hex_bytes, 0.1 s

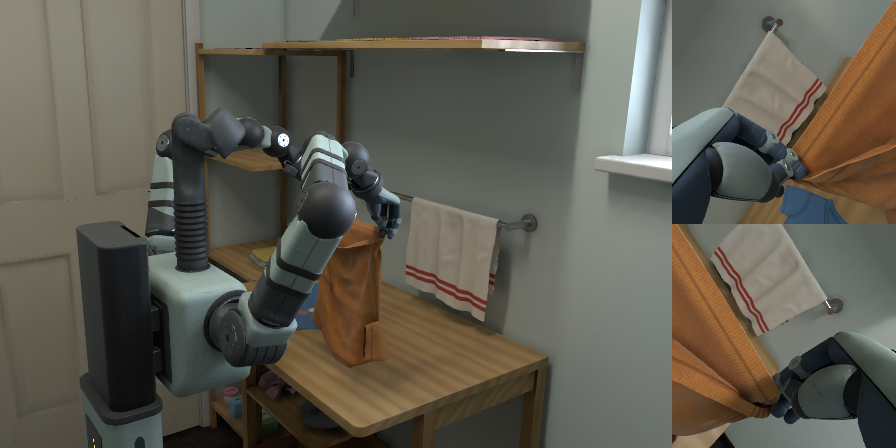R 101 363 1330, 6 100 5, 70 -8 71, 0, tips 12 55 95, 18 37 102, 4 33 99, -11 38 102. L -27 360 1511, 7 100 3, -92 8 -39, 0, tips 11 -46 99, 17 -36 101, 3 -48 106, -10 -40 102. Base. Camera 726, 0 25 97, 100 -1 0

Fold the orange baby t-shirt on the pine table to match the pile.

8127D480D800800800FFF80080080080080080080080080080080080080C82980A7F680A801FFF800800800800800800800800800800800800800800800
